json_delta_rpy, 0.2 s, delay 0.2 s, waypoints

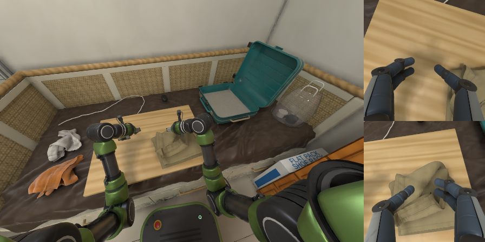R 546 -42 173, 61 10 -78, 12 -99 -3, 40, tips 0 -29 146, 12 28 147, -12 27 147. L 557 228 146, 46 16 -87, 32 -95 0, 40, tips 0 29 145, 12 -28 146, -12 -28 147. Base. Head -8 48. Camera 110 -10 720, 66 -9 -74, -14 -99 0

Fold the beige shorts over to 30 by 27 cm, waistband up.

{"right": {"position": {"x": -4.9, "y": -3.9, "z": -25.7}, "rotation": {"roll": -1.4, "pitch": 7.2, "yaw": -1.0}, "thumb": {"thumb_x": 0.0, "thumb_y": 0.3, "thumb_z": -0.1}, "index": {"index_x": 0.0, "index_y": 0.4, "index_z": -0.1}, "middle": {"middle_x": 0.0, "middle_y": 0.3, "middle_z": 0.1}}, "left": {"position": {"x": 20.0, "y": -49.1, "z": -17.4}, "rotation": {"roll": -0.4, "pitch": 2.4, "yaw": -13.2}, "thumb": {"thumb_x": 0.0, "thumb_y": -0.1, "thumb_z": 0.0}, "index": {"index_x": 0.0, "index_y": 0.3, "index_z": 0.0}, "middle": {"middle_x": 0.0, "middle_y": -0.4, "middle_z": -0.2}}, "base": {"forward": 0.2, "left": -0.1, "turn_left": 0.0}, "head": {"pan": 0.1, "tilt": 0.0}}
